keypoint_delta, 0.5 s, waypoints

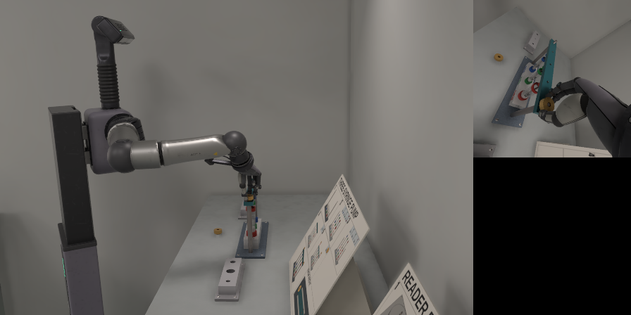R 18 418 1374, -1 100 -1, 49 1 87, 21, tips 12 23 104, 20 56 105, 5 56 106, -8 34 52. Base. Camera 604, -1 21 98, 100 4 0

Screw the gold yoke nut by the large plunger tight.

R499500500495500541507499464t502513497i499494499m500492497r500500497 B500500500
